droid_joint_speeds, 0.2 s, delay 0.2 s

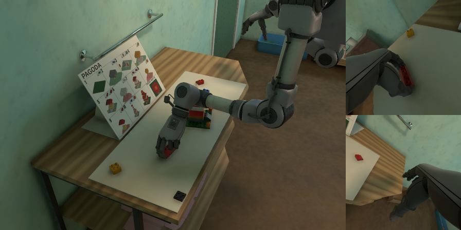R joints -6 6 135 0 -91 0, 401 -303 993, 1 -10 -100, 100 1 1, 96, tips 15 -12 123, 26 105 124, 5 106 125, -16 106 122, -40 102 103. L joints -7 8 89 -29 -88 100, 339 429 785, 0 0 -100, 12 -99 0, 58, tips 15 -12 124, 24 -85 125, 5 -85 125, -11 -40 63, -27 -38 58. Torso joints 534. Base. Camera -239 1089 1583, 52 -62 -59, -77 -64 0

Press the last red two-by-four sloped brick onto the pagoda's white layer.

[0.00, 0.00, 0.00, 0.00, 0.00, 0.00, 0.00, 0.000, 0.000, 0.000, 0.000, 0.000, 0.000, 0.000, 0.000, 0.000, 0.000, 0.000, 0.000, 0.000, 0.000, 0.000, -0.01, 0.01, 0.06, 0.01, -0.05, -0.03, 0.55, 0.000, 0.000, 0.000, 0.000, 0.000, 0.000, 0.000, 0.000, 0.000, 0.000, -0.002, -0.009, 0.000, 0.000, -0.006, 0.000, 0.000, 0.000, 0.00]
